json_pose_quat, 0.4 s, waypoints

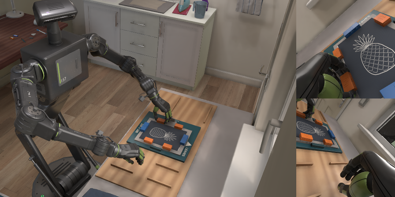R 573 -111 113, 17 25 -95, 53 79 30, 12, tips 15 33 124, 21 60 125, 4 60 125, -12 61 122, -28 62 109. L 490 276 51, 2 -1 -100, -99 -12 -1, 38, tips 16 -20 124, 22 -73 125, 4 -73 126, -13 -66 122, -28 -88 110. Base. Camera 1125 -958 1181, -41 70 -58, 84 54 5
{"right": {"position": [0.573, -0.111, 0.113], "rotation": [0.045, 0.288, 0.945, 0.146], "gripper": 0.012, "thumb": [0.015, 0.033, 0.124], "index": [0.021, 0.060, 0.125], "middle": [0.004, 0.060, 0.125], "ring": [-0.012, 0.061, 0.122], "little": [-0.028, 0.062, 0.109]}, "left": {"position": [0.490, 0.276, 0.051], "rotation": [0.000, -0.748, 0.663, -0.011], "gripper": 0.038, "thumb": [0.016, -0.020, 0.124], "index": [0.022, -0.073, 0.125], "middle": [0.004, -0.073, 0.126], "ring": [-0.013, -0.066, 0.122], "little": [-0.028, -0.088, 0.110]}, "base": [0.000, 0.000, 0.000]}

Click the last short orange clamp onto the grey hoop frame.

{"right": {"rotation": [0.045, 0.287, 0.946, 0.145], "thumb": [0.014, 0.033, 0.124], "middle": [0.004, 0.061, 0.125], "ring": [-0.012, 0.060, 0.122], "little": [-0.028, 0.063, 0.109]}, "left": {"position": [0.485, 0.277, 0.035], "rotation": [-0.004, -0.750, 0.662, -0.006], "gripper": 0.024, "thumb": [0.018, -0.051, 0.115], "index": [0.021, -0.054, 0.120], "middle": [0.004, -0.061, 0.122], "ring": [-0.013, -0.067, 0.122], "little": [-0.027, -0.089, 0.110]}, "base": [0.001, 0.000, 0.000]}
